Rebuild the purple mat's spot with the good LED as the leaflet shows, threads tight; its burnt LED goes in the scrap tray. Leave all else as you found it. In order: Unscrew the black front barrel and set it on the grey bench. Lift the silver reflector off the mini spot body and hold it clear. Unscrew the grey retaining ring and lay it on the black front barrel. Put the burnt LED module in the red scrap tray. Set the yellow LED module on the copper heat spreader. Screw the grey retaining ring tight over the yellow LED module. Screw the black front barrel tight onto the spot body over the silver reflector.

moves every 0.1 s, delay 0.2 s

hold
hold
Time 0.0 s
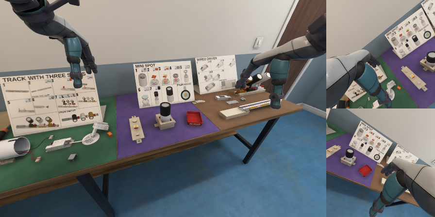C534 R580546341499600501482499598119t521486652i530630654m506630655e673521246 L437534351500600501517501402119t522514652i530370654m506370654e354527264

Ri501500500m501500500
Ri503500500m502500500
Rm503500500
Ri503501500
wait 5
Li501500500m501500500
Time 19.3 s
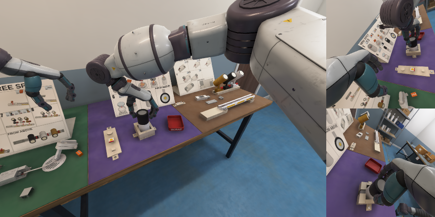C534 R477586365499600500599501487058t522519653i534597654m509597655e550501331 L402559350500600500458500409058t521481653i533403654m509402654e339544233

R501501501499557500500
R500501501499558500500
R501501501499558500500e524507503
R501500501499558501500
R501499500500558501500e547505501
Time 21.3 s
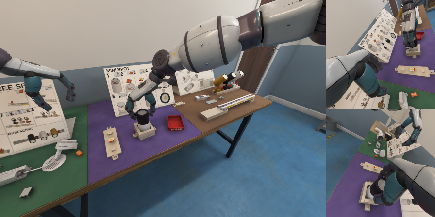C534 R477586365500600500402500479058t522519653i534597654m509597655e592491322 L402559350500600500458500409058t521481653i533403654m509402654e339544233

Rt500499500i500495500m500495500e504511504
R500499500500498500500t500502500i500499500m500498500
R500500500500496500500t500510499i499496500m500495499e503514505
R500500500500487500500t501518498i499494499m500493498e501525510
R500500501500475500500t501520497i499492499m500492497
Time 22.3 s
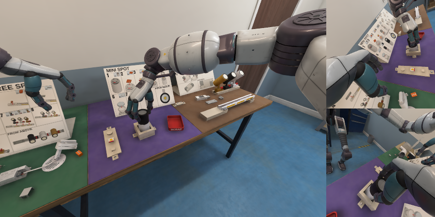C534 R477586365499600500436500423048t522523653i534591655m509592655e586510331 L402559350500600500458500409058t521481653i533403654m509402654e338544233

R497499499500442499500
R497499499500442498500e446498502
R498500499500442498500
R498499499501442498500e466491497
R498499498501442499500e474476492
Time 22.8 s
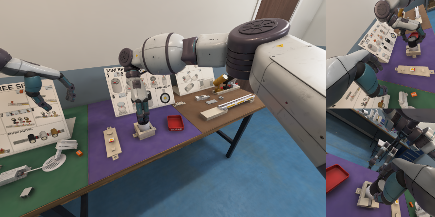C534 R477586365498600499544500410048t523523653i534591654m509592655e556513335 L402559350500600500458500409058t521481653i533403654m509402654e339544233

R498499498501442499500e482468489
R499499498501442499500
R500500498501442499500e506476492
R501500499500442500500
R501500499500442500500
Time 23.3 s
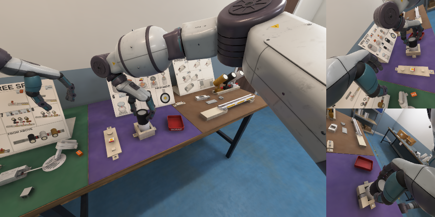C534 R477586365499600499598500481048t523523653i534591654m509592655e549504333 L402559350500600500458500409058t521481653i533403654m509402654e339544233

R500500499501442500500e534482493
R501500499501442501500e544491495
R501500498500442501500
R502500499500442501500
R502500499500442501500
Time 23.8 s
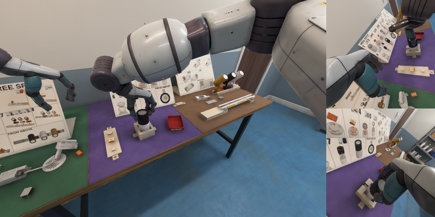C534 R477586365501600499566500575048t523523653i534591654m509592655e563496330 L402559350500600500458500409058t521481653i533403654m509402654e339544233

R502500499499443501500e565509489
R501500499499446502500
R501500500500464502500
R501500500500485502500
Rt498519497
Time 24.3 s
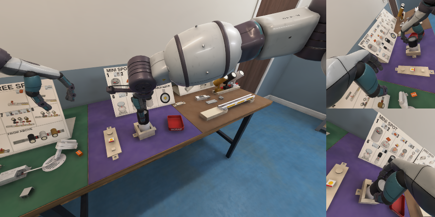C534 R477586365502600500475500597048t523523653i534591654m509592655e592500326 L402559350500600500458500409058t521481653i533403654m509402654e339544233

hold
hold
Rt500516497i499493499m500491498
R501500500500501500500t500506499i500497500m500497499
R501501500500502500500t501500500i500501500m500501500
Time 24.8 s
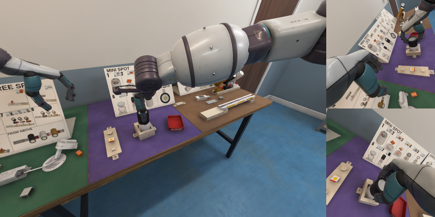C534 R477586364500600500469500595048t521523653i534591654m509592655e597502325 L402559350500600500458500409058t521481653i533403654m509402654e339544233

R501501500500505500500t500499500
R501500500500513500500i500501500
R500500500500525500500t500499500i500501500m500501500e474488504
R499500500500540499500t500498500i500502500m500503500
R499500500500551499500t500496500i499503500m500504500
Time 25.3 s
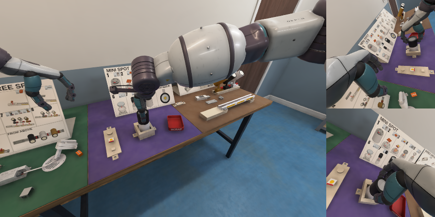C534 R477586364499600500488500599052t522521653i535594655m509594655e592500326 L402559350500600500458500409058t521481653i533403654m509402654e338544233

R498500499501556498500e438494510
R499500500501558498500t500499500m500501500
R499499500500558498500t500501500e443503507
R499500500500558498500e446500503
R499500500500558498500e450498500
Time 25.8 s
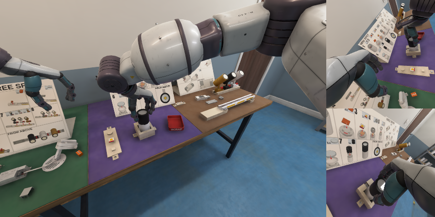C534 R477586365498600500576501565058t522518653i534596655m509598655e566498330 L402559350500600500458500409058t521481653i533403654m509402654e339544233

R498500500499558498500e461505501
R499500500499557498500
R500500501499557499500
R501500501499558499500e494518506
R501501501499558500500
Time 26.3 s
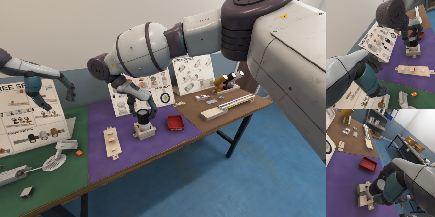C534 R477586365500600501595501468058t522519653i534596655m509597655e549502332 L402559350500600500458500409058t521481653i533403654m509402654e339544233

R500500500499558500500e512511505
R500501500499558500500
R500500501500558501500
R501500501500558501500
R502499500499558501500
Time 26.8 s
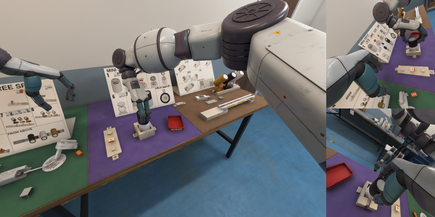C534 R477586365501600501530500405058t522519653i534596655m509597655e554507333 L402559350500600500458500409058t521481653i533403654m509402654e339544233

R501499500499558502500
R501500500500558502500
R501500500501558502500
R500499500501559502500e548468476
R500499500501555502500
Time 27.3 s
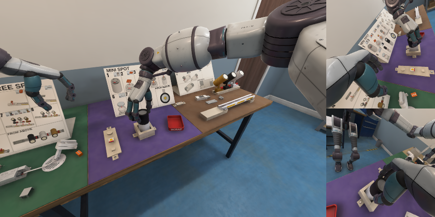C534 R477586365502600500433502426058t522519653i534597655m509597655e578504331 L402559350500600500458500409058t521481653i533403654m509402654e339544233

R500498499500535503500
R501499500500514503500
hold
hold
R500500500
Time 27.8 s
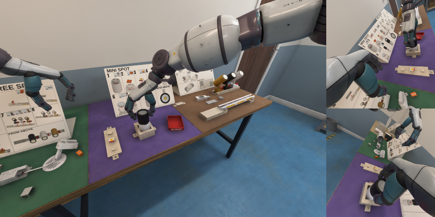C534 R477586365500600500402500479058t522519653i534597655m509597655e592491322 L402559350500600500458500409058t521481653i533403654m509402654e339544234

R500499499501500500500
R500499499501499500500t500504500i500496500m500496500
R499500500500498500500t500505500i500495500m500494500e501505502
R500501501500498500500t500505500i500495500m500494500e503510504
R500501501500498500500t499500500i500499500m500498500e504511504
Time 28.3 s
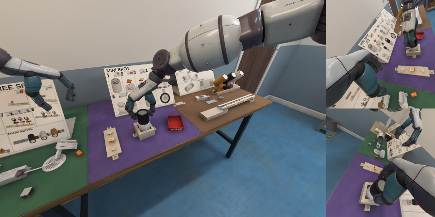C534 R477586365500600500402500478054t522520653i534595655m509595655e593491322 L402559350500600500458500409058t521481653i533403654m509402654e339544234

R500501500500498500500t500507499i500498500m500497499e503510504
R499500500500498500500t500514498i499494499m500493498e503511504
R500500500500492500500t501520496i499491498m500491497e501519508
R500500500500481500500
R500500501500467500500t501520496i499490498m500489497
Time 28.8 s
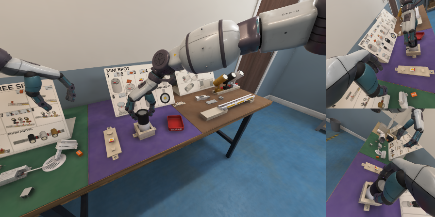C534 R477586365500600500403500474049t522522653i534591655m509593655e595496323 L402559350500600500458500409058t521481653i533403654m509402654e339544233

R499500501499454500500
R498500501499446500500t500519497
R498499501499442500500
R497499500500442499500e438507512
R497499499500442499500e437498507
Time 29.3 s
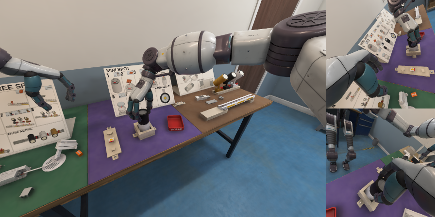C534 R477586365498600500445499417048t522523653i534591654m509592655e584510332 L402559350500600500458500409058t521481653i533403654m509402654e339544233

R497499499500442498500
R498500499500442498500
R498500499501442498500e462494498
R498499499501442499500e470485495
R498499498501442499500e475472491
